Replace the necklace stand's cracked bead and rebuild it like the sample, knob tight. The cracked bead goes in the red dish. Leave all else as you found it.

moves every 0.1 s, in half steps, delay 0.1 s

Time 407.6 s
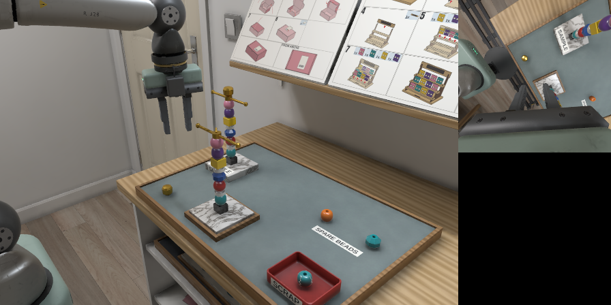C526 R471584446500600500597500522034e391513406

R465600528500532500500
R466598527500532500500
R470586526500528500500
R477566520500522500500
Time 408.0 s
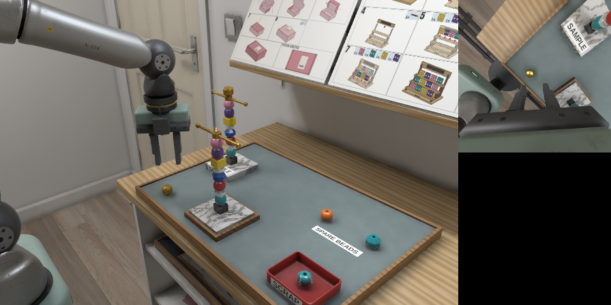C526 R464605452500600499600500499034e391514409

R486538510
hold
R500500500502500499500
hold
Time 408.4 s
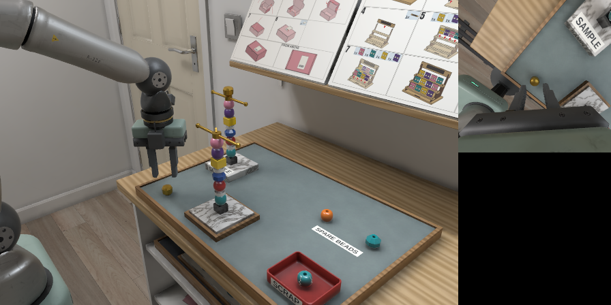C526 R462610453500600500600500494034e392514410

hold
R500524500
R500550500
R502552499
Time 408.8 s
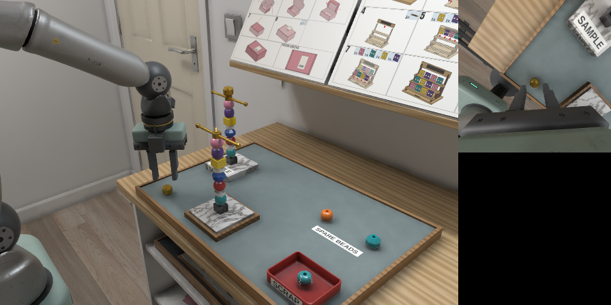C526 R462616453500600500600500494034e394514412

R499540498
R500522500
hold
hold
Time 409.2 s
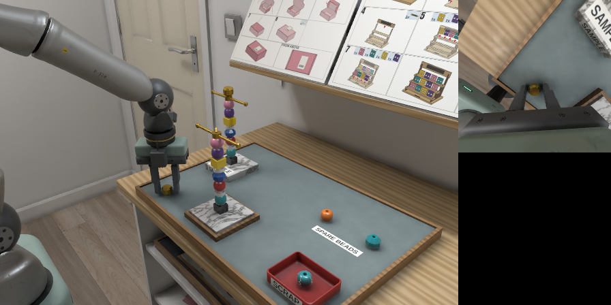C526 R462621453500600500600500494034e396514414

R500498500500500500466
hold
hold
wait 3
R500472500
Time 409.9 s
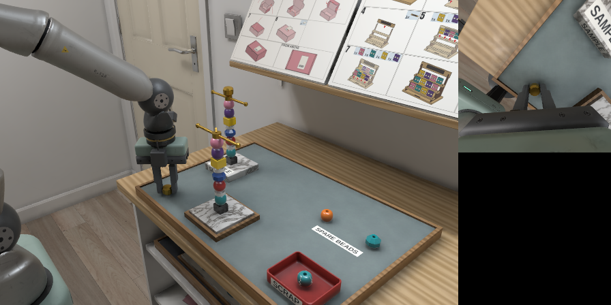C526 R462621453500600500600500494024e396514414

R501442498
R507420489
R515408481
R522404470
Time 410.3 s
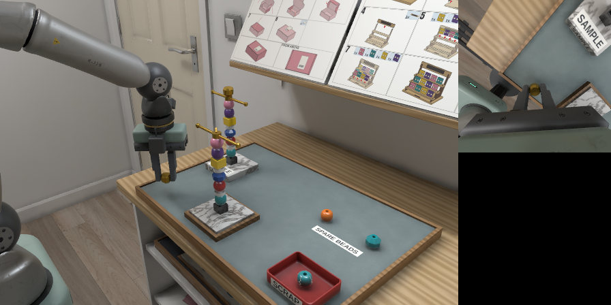C526 R463610452500600500600500494024e392514410

R529408464
R532410461
R531412459
R533414458
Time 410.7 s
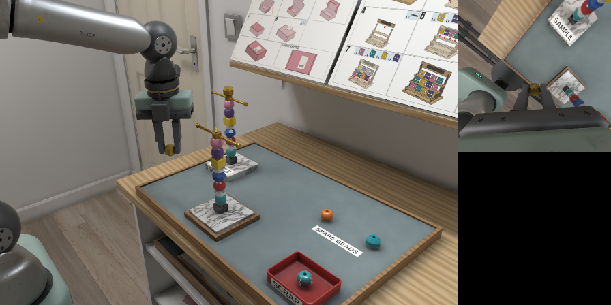C526 R469587444500600500600500494024e389513404

R537416457
R548422458
R560434457
R575454458
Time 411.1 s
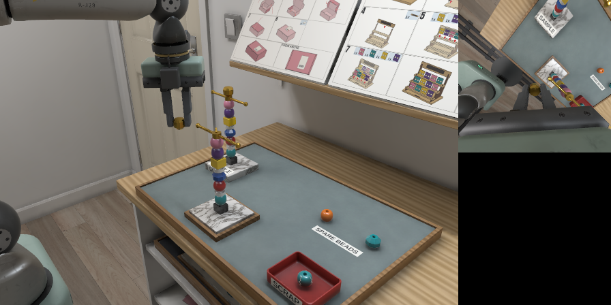C526 R479568434500600500600500494024e394514408

R579474463e563512554
R560502477
R534522489
R514520491
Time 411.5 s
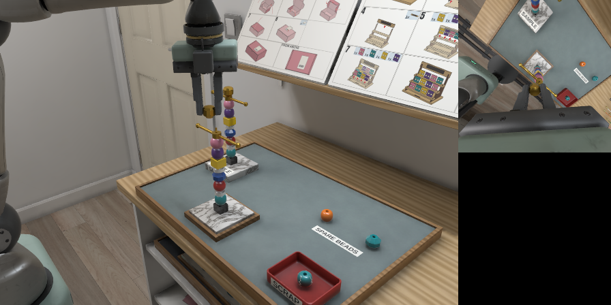C526 R493565428500600500600500494024e404516417

hold
hold
hold
R501506502
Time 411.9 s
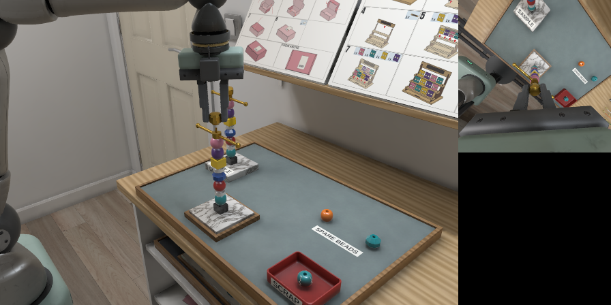C526 R494567427500600500600500494024e404516417

R501512502
R501518502
R500518500
R500512500
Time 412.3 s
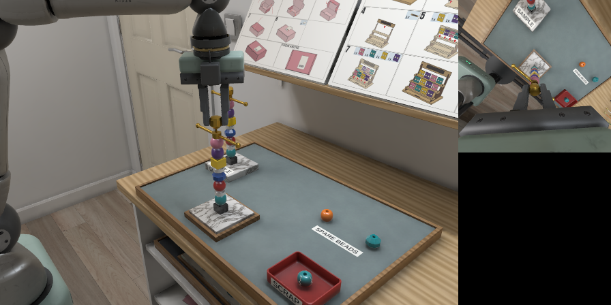C526 R494570427500600500600500494024e404516417

hold
hold
R500502500500544500500
R500502500500588500500
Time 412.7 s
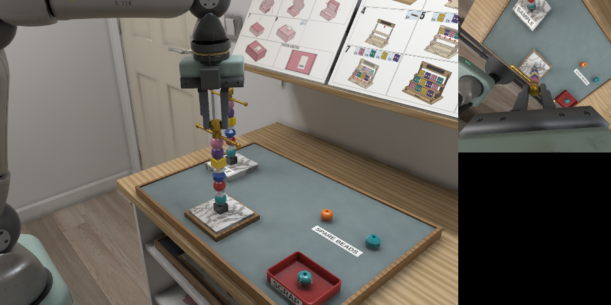C526 R494570427500600500598500481024e404516417

R500502500500602500500
R500502500500604500500
R500502500500606500500
R500502500500604500500
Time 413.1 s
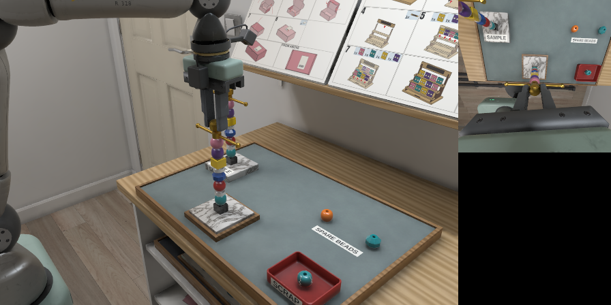C526 R494570427500600500564500423024e404516418

R500502500500604500500
R501502502500604500500
R501502502500604500500e501504516
R501502502500604500500
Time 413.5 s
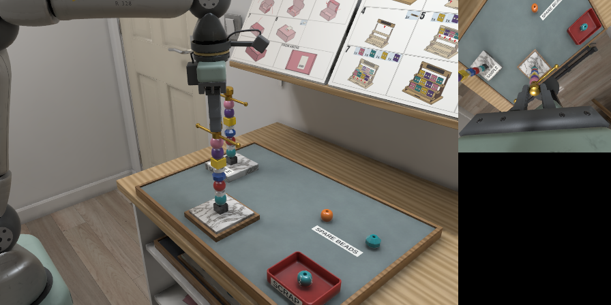C526 R494570427500600500481500402024e404517420

R501502502500606500500
R500502500502604499500
R501502502500604500500
R501502502500604500500
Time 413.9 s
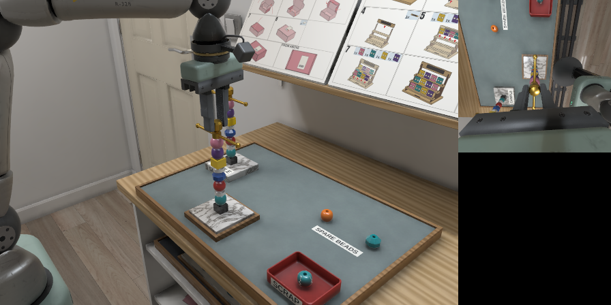C526 R494570427500600500416500445024e404517423

R501502502500602500500e500504521
R501502502502604499500
R501502502500604500500
R501502502500604500500
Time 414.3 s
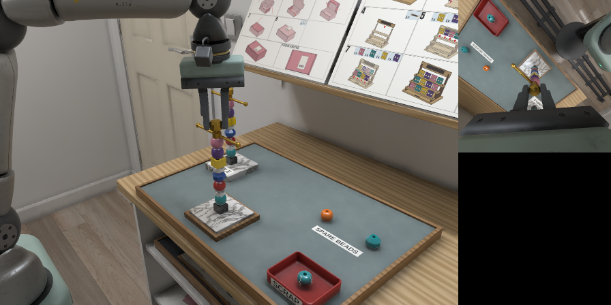C526 R494570427500600500402500520024e404518427

R501502502500602500500e502508535
R501502502500602500500
R502502501500604500500
R502502501500596500512
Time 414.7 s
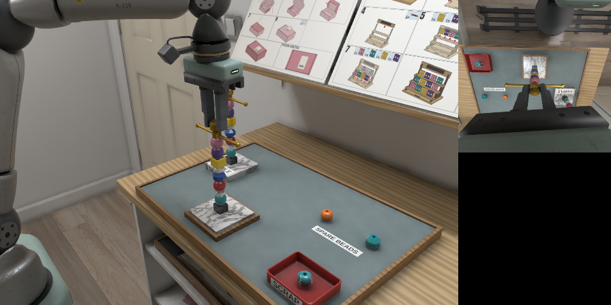C526 R494570427500600500445500584024e404520435

R501502502500558500500
R500502500500520500500
hold
hold
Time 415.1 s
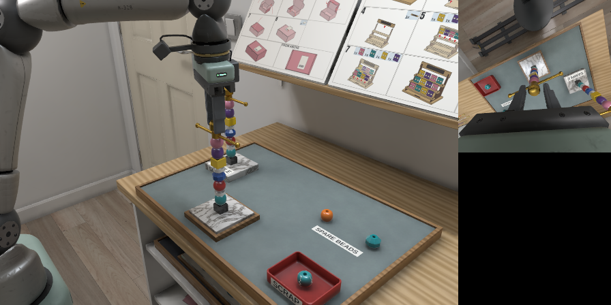C526 R494571427500600500470500595036e405521438

hold
R500500500500454500500
R500500500500406500500
R499498498500392500500
R500500500500390500500
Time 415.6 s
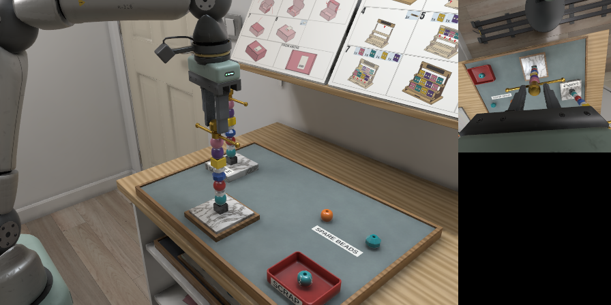C526 R494571427500600500431500572036e404519431

R500500500500390500500
R500500500500392500500
R501498502502392499500
R500500500502390499500
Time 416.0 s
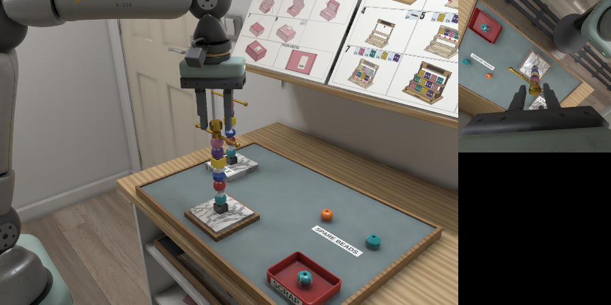C526 R494571427500600500400500497036e404517424

R500500500500390500500
R500500500500390500500
R500500500500392500500
R499500498500392500500
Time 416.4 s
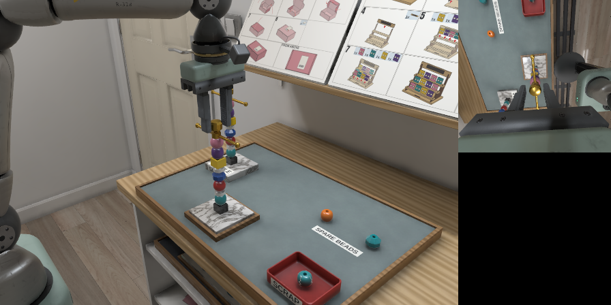C526 R494571427500600500436500423036e404517420

R501500502500390500500
R500498500500390500500e499500498
R500498500500392500500
R500500500500392500500
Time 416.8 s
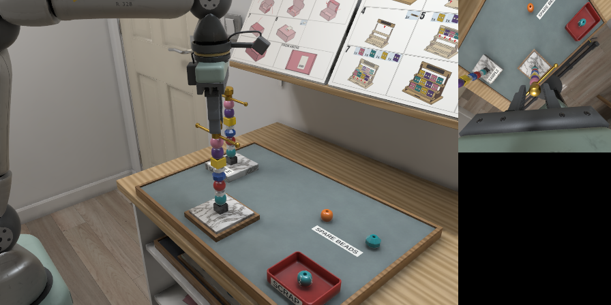C526 R494571427500600500514500401036e405516419

R499500498500390500500
R500500500500390500500
R501500502500390500500
R500500500500392500500
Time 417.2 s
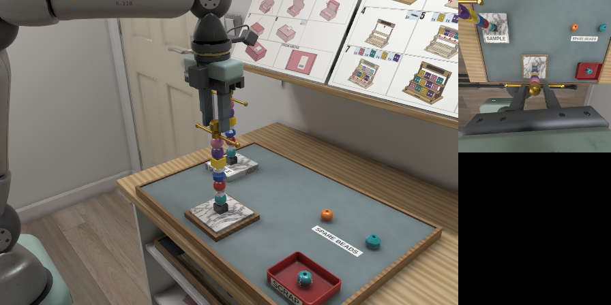C526 R494571427500600500576500436036e405516418

R500500500499392498500
R500500500500390500500
R498500501500390500500
R500500500500390500500
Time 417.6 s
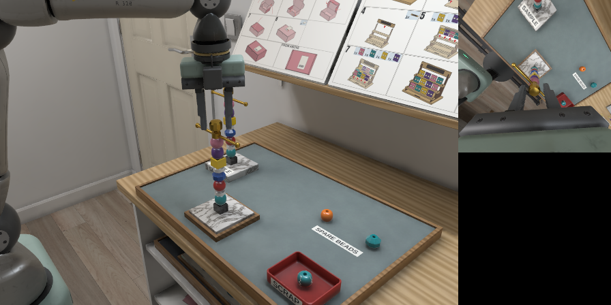C526 R494571427500600500597500524036e405516416

R500498500500392500500
R502500499500392500500
R500500500500390500500
R500500500500398500500
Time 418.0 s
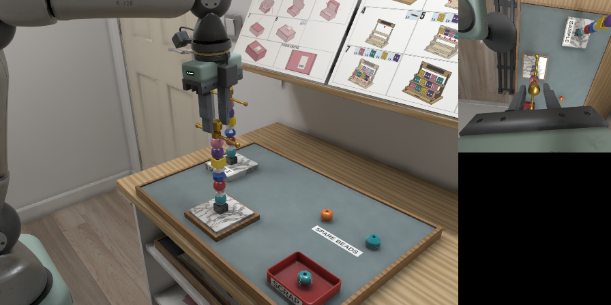C526 R494570427500600500556500583036e405516415

R500500500500436500500
hold
hold
R500500500502500499464
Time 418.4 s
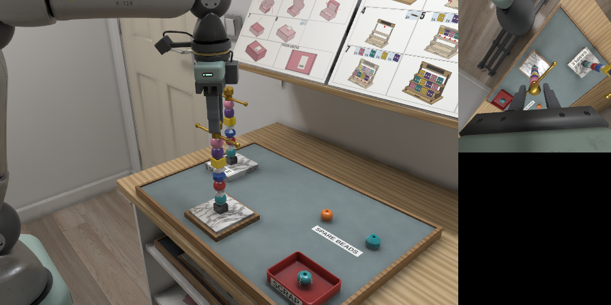C526 R494570427500600500510500599036e405516414

hold
hold
hold
R500500500500508500500
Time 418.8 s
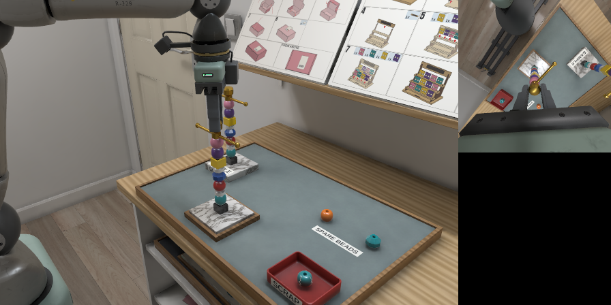C526 R494570427500600500510500599024e405516414

R500500500500548500500
R500500500500588500500
R500500500500606500500e500502513
R500500500500608500500
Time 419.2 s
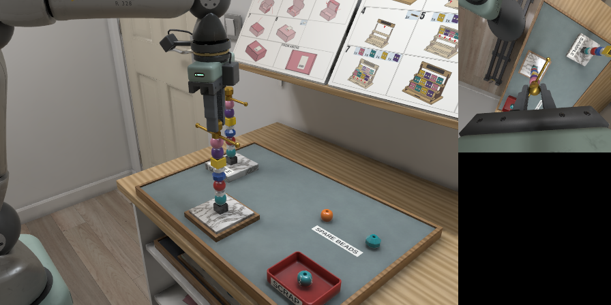C526 R494570427500600500553500585024e405516415

R501500502500608500500
R500500500500610500500
R501500502500610500500
R501500502500610500500
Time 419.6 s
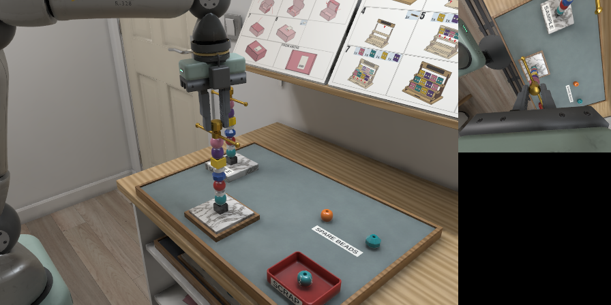C526 R494570427500600500598500517024e404516416

R501500502500610500500
R500500500502610499500
R500500500502608499500
R501500502500610500500
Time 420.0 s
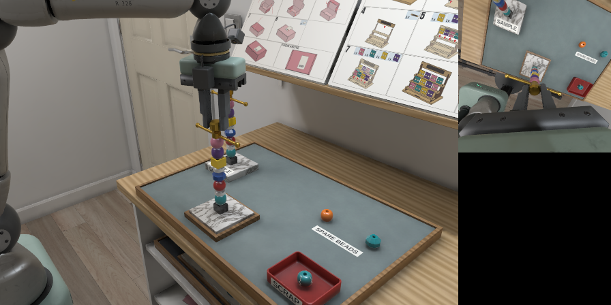C526 R494571427500600500579500439024e404516417

R500500500500610500500
R500500500500608500500e500502515
R502500499500610500500
R502500501500610500500
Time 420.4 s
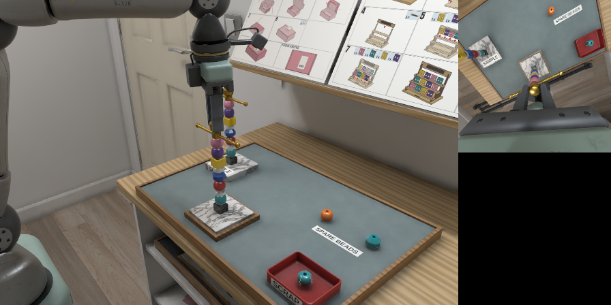C526 R494571427500600500518500402024e404516419

R502500499502610499500
R500500500502610499500
R500500500500608500500
R502500499500608500500
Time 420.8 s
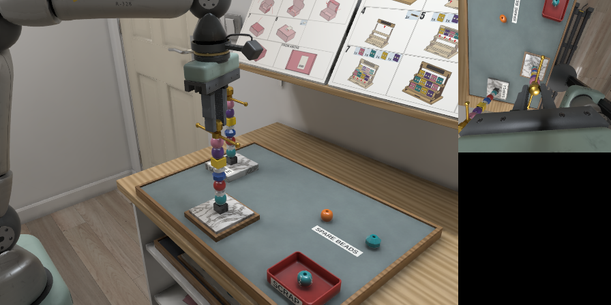C526 R494571427500600500431500428024e404517422

R502500499500610500500e500504519
R500500500500610500500
R500500500499610498500
R501500498500610500500
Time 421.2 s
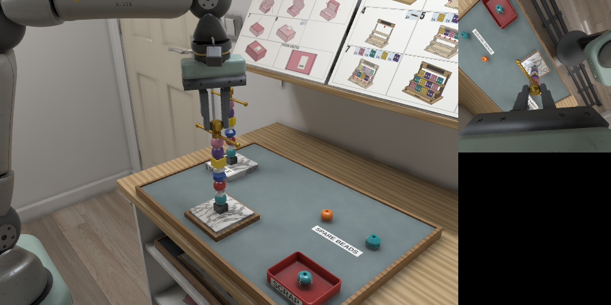C526 R494571428500600500400500503024e404518426

R501500498500610500500e502508533
R500500500500610500500
R498500501498608501500
R500500500498600501512
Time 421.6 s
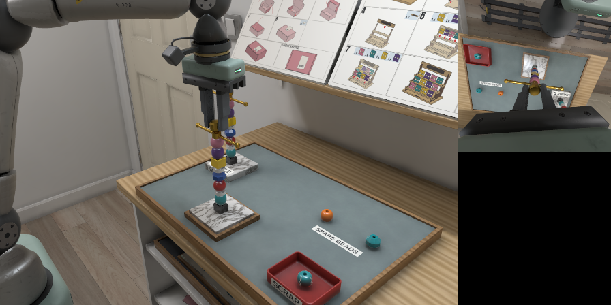C526 R494571427500600500436500577024e404520433

R500500500500564500500
R500500500500522500500
R499500498
hold
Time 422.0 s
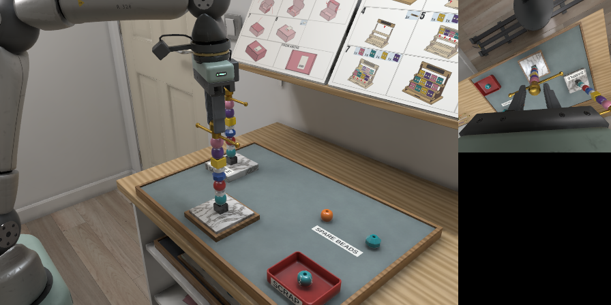C526 R494571427500600500470500595036e404521436

hold
R500500500500452500500
R500500500500406500500
R499500498500392500500
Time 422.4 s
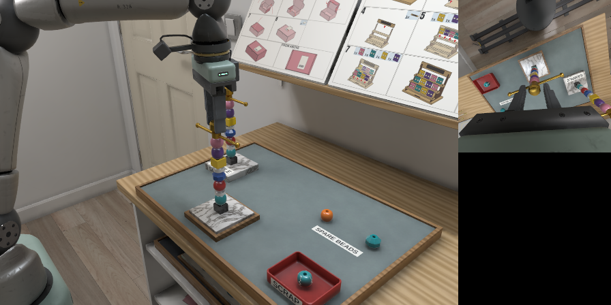C526 R494571427500600500447500585036e404519432

R501500502500392500500
R500500500500392500500
R500500500500390500500
R500500500500390500500
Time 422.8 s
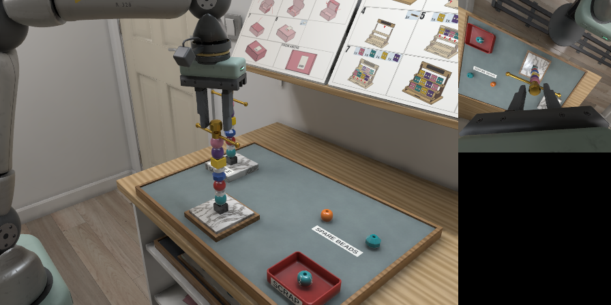C526 R494571427500600500402500518036e404517425

R500500500500390500500
R500500500500392500500
R500500500500392500500
R500500500500390500500
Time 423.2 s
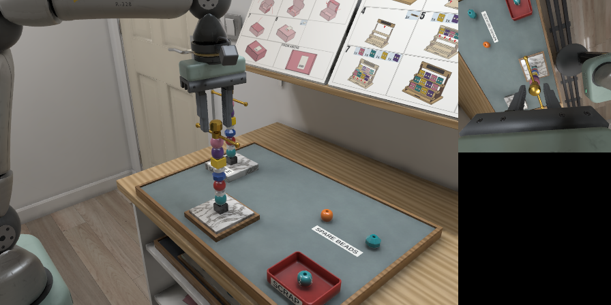C526 R494571428500600500421500439036e404517421

R500500500500390500500
R500500500500392500500
R500500500500392500500
R500500500500392500500
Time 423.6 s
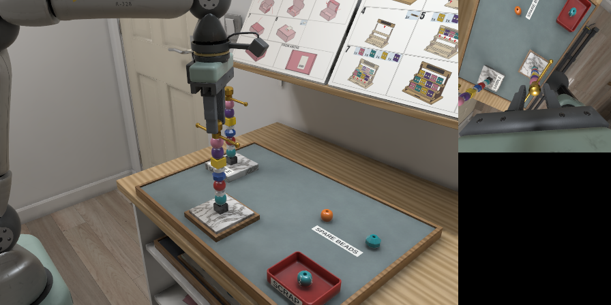C526 R494571427500600500493500400036e404516418

R500500500500390500500
R500500500500390500500
R500500500500392500500e501500502
R500500500500390500500
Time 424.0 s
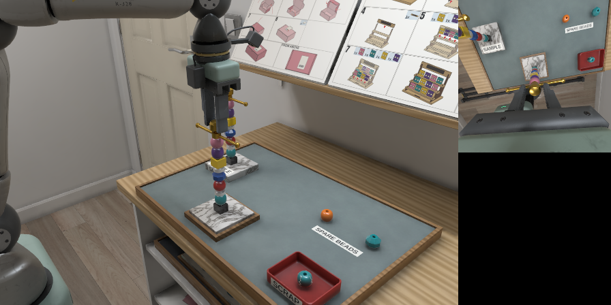C526 R494571427500600500569500428036e404516417

R501500502500390500500
R501500498500392500500
R500500500500392500500
R500500500500390500500
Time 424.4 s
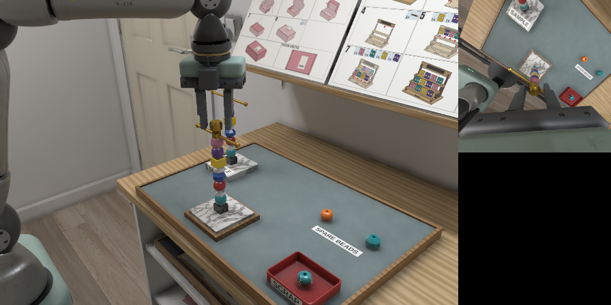C526 R494571427500600500600500503036e405516416

R500500500499390498500
R500500500499390498500
R500498500500390500500
R500500500500392500500
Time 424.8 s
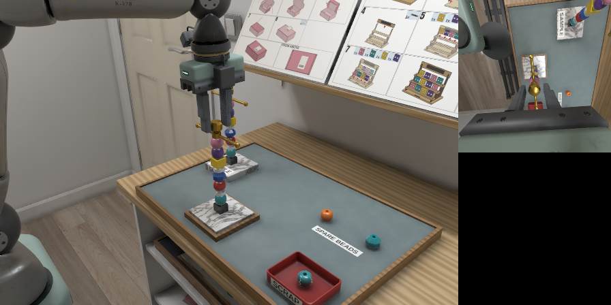C526 R494571427500600500564500576036e405516415

R500500500500398500500
R500500500500436500500
hold
hold
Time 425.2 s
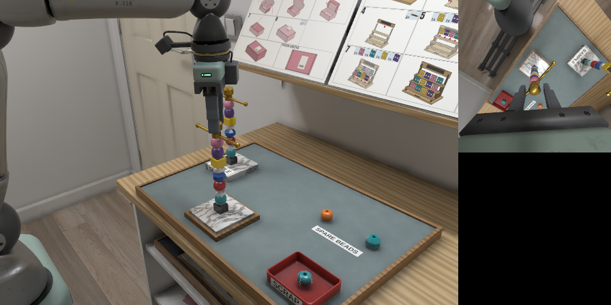C526 R494571427500600500510500599036e405516414

R500500500500500500464
hold
hold
hold
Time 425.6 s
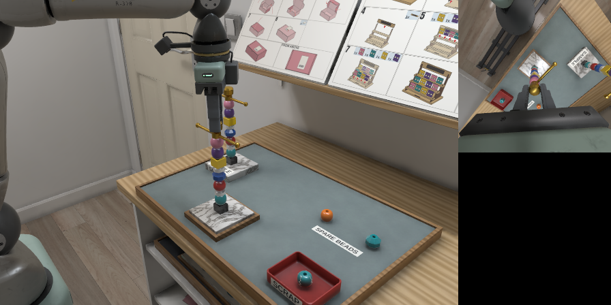C526 R494571427500600500510500599024e405516414

R500500500500508500500
R500500500500548500500
R500500500500588500500
R500500500500606500500
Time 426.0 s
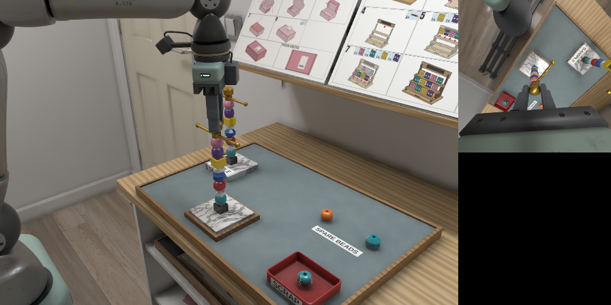C526 R494571427500600500526500597024e405516414

R500500500500610500500
R500500500500610500500
R501500502500608500500e500502513
R501500502500610500500
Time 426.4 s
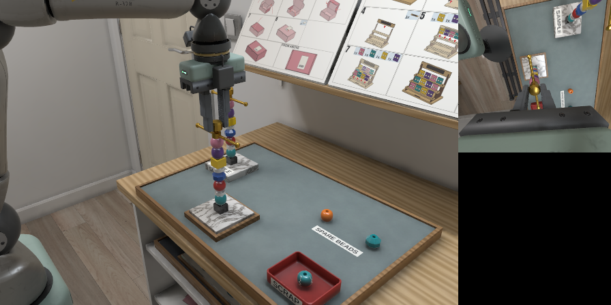C526 R494571427500600500593500538024e405516416

R501500502500610500500
R500500500502608499500
R500500500502610499500
R501500502500610500500
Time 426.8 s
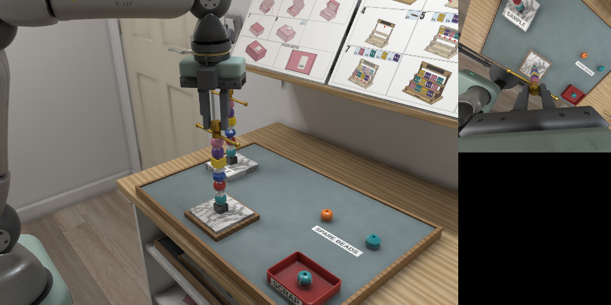C526 R494571427500600500594500466024e404516417

R501500502500608500500
R500500500500610500500
R500500500500610500500
R502500499500610500500e500502515
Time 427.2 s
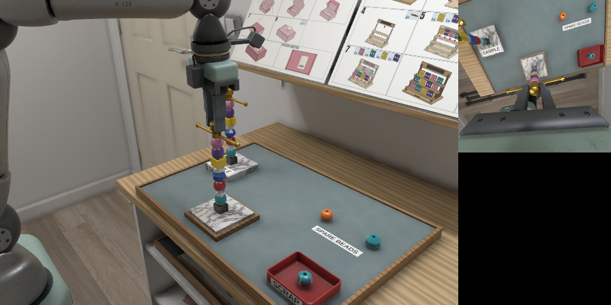C526 R494571427500600500528500404024e404516418

R502500499500610500500
R501500502500610500500
R500500500500610500500
R500500500500608500500
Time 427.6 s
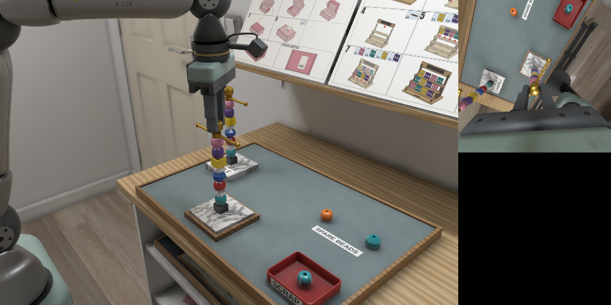C526 R494571427500600500447500415024e404517421

R502500499500608500500
R502500499500610500500e500504519
R500500500500610500500
R500500500500608500500
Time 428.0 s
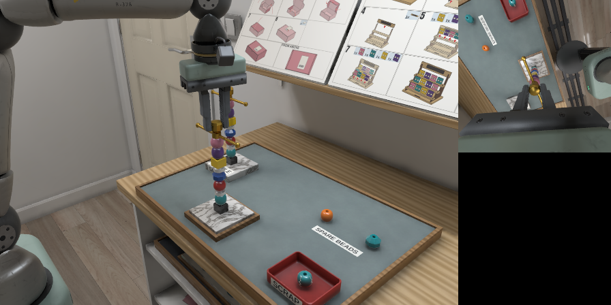C526 R494571427500600500401500483024e404517424

R500500500500610500500
R500500500500610500500e501508531
R500500500500610500500
R500500500500608500500
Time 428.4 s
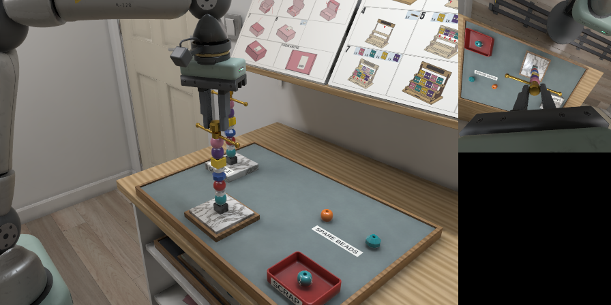C526 R494571427500600500415500553024e404518428

R500500500500602500512
R500500500500564500500
hold
hold
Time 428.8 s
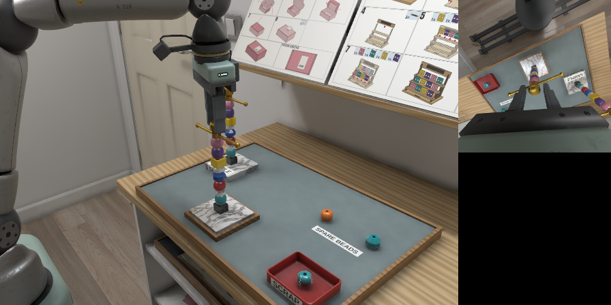C526 R494571428501600500468500595036e404520435

hold
hold
R500500500500454500500
R500500500500408500500
R499498498500392500500
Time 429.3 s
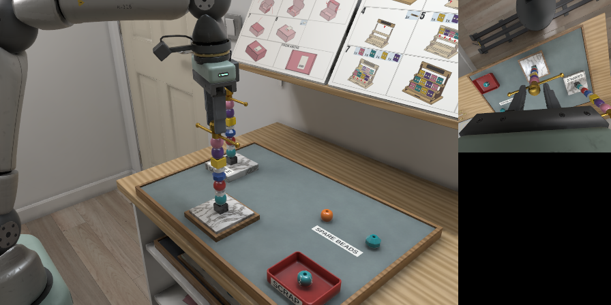C526 R494571428500600500447500585036e404519431

R500500500500390500500
R500500500500390500500
R500500500500390500500
R500500500500392500500
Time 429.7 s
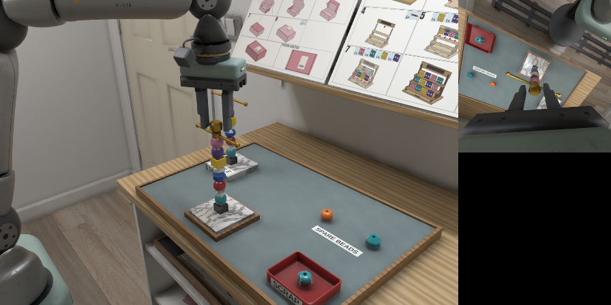C526 R494571427500600500402500517036e404517425

R500500500500392500500
R500500500500390500500
R500500500500390500500
R500500500500392500500
